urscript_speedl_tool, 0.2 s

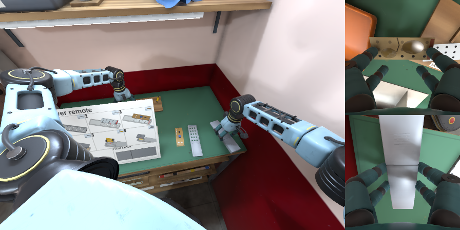R 266 566 335, 0 100 0, -93 0 -36, 42, tips 18 -29 131, 19 29 131, -19 29 131, -19 -29 131. L -275 563 527, 0 100 0, 84 0 54, 79, tips 19 47 131, 19 -48 131, -19 -34 131, -19 34 131. Base. Head 31 50. Camera 628, 0 77 63, 100 0 0

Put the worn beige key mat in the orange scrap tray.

speedl(in_tool([0.000, 0.000, 0.000, 0.00, 0.00, 0.00]), a=5) # right
rq_move(194) # right
set_thumb([0.000, 0.000, 0.000]) # right
set_index([0.000, 0.000, 0.000]) # right
set_middle([0.000, 0.000, 0.000]) # right
set_ring([0.000, 0.000, 0.000]) # right
speedl(in_tool([0.026, -0.064, 0.000, 0.00, 0.00, 0.20]), a=5) # left
rq_move(110) # left
set_thumb([0.000, 0.000, 0.000]) # left
set_index([0.000, 0.000, 0.000]) # left
set_middle([0.000, 0.000, 0.000]) # left
set_ring([0.000, 0.000, 0.000]) # left
set_base([0.000, 0.000, 0.00])
set_head([0.00, 0.00])
